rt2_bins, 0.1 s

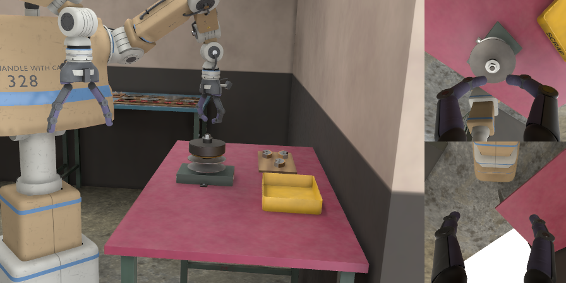R 284 8 280, 0 0 -100, 0 100 0, 126, tips 0 -74 146, 0 74 147. L 137 535 201, 0 -1 -100, 100 -2 0, 31, tips 0 26 130, 0 -21 131. Base. Camera 1329 -482 513, -73 64 -23, 65 76 3

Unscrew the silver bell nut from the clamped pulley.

0 128 128 128 128 128 128 0 128 128 128 128 128 128 126 128 125 128 128 133 202 128 128 128 128 128 128 128 128 128
